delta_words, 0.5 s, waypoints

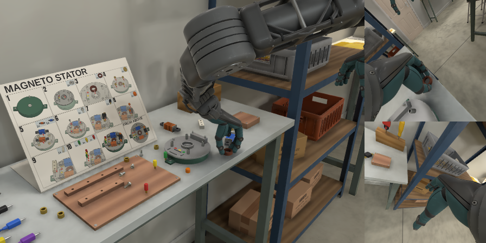R 542 360 1070, 0 100 0, -28 0 96, 96, tips 15 -12 123, 21 106 124, 4 106 125, -13 107 122. L 139 506 925, 0 100 0, -86 0 -51, 24, tips 15 -27 124, 24 -66 126, 6 -66 125, -10 -41 59. Base. Camera 529, 0 41 91, 100 -1 0

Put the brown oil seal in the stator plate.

R left 1 L left 68 up 47 away 6 cw 7 close 15t501492498i500504499m500502499r500499499
